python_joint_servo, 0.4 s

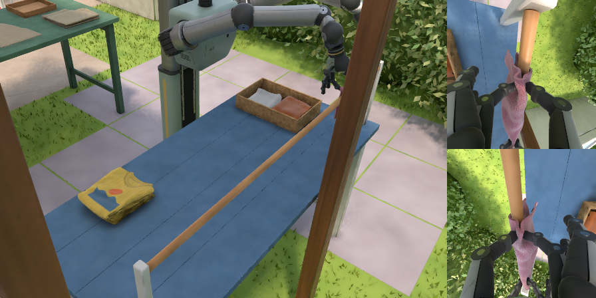R joints 122 -7 -132 41 -59 45 -31, 756 -13 1107, 33 15 -93, -95 3 -33, 5, tips 0 -15 144, 23 77 145, 0 8 144, -23 78 145. L joints 123 10 -133 47 -65 40 -48, 767 198 1105, 32 -7 -94, 95 1 32, 7, tips 0 14 143, 23 -78 145, 0 -10 144, -23 -85 142. Torso joints 665. Base. Camera 1229 -1467 1908, -46 65 -61, 80 60 3
right.servo_j([2.121, -0.117, -2.297, 0.710, -1.036, 0.787, -0.547])
right.gripper.move(0.005)
right.move_thumb(0.000, -0.015, 0.144)
right.move_index(0.023, 0.077, 0.145)
right.move_middle(0.000, 0.008, 0.144)
right.move_ring(-0.023, 0.078, 0.145)
left.servo_j([2.145, 0.173, -2.319, 0.815, -1.135, 0.698, -0.845])
left.gripper.move(0.007)
left.move_thumb(0.000, 0.014, 0.143)
left.move_index(0.023, -0.078, 0.145)
left.move_middle(0.000, -0.010, 0.144)
left.move_ring(-0.023, -0.085, 0.142)
torso.move(0.665)
base.move(0.000, 0.000, 0.000)

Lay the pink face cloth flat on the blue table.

right.servo_j([2.125, -0.114, -2.296, 0.713, -1.038, 0.788, -0.548])
right.gripper.move(0.000)
right.move_thumb(0.000, -0.009, 0.142)
right.move_index(0.023, 0.078, 0.145)
right.move_middle(0.000, 0.001, 0.142)
left.servo_j([2.148, 0.174, -2.320, 0.816, -1.137, 0.700, -0.846])
left.gripper.move(0.000)
left.move_thumb(0.000, 0.009, 0.142)
left.move_middle(0.000, -0.002, 0.141)
